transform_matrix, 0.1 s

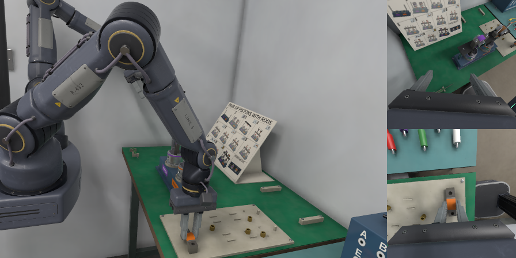R 432 -328 35, 0 0 -100, -100 3 0, 21. L 451 284 298, 47 -32 -82, -57 -82 0, 92. Base. Camera 152 -910 484, 39 88 -25, 92 -38 10
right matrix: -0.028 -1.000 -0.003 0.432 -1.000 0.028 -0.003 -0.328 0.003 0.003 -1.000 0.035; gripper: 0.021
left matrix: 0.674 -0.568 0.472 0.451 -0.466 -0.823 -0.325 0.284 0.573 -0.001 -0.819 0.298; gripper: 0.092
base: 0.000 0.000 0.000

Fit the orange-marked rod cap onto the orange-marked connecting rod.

right matrix: -0.028 -1.000 -0.001 0.433 -1.000 0.028 -0.003 -0.327 0.003 0.001 -1.000 0.044; gripper: 0.000
left matrix: 0.674 -0.568 0.473 0.451 -0.466 -0.823 -0.325 0.284 0.574 -0.001 -0.819 0.298
